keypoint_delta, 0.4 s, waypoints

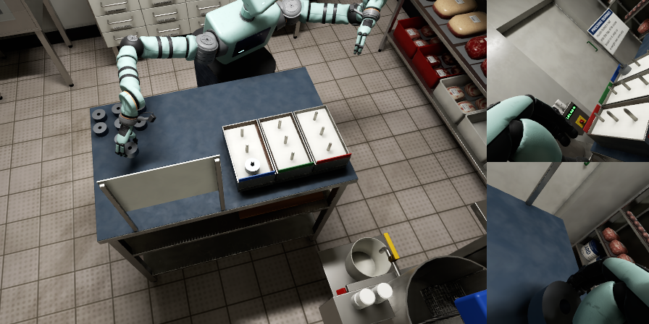R -426 1139 716, 0 100 -1, -53 -1 -85, 48, tips 13 9 105, 18 70 105, 3 69 105. L 437 958 1049, -13 90 -41, 29 43 85, 24, tips 12 -21 105, 18 -57 105, 4 -57 105. Base. Camera 2075, 0 87 50, 100 0 0

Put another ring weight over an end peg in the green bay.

R648468452480500494520501508t502530493i500479496m501490498 L500500501499498495501502503t500499500i500500500m500500500 B500500500
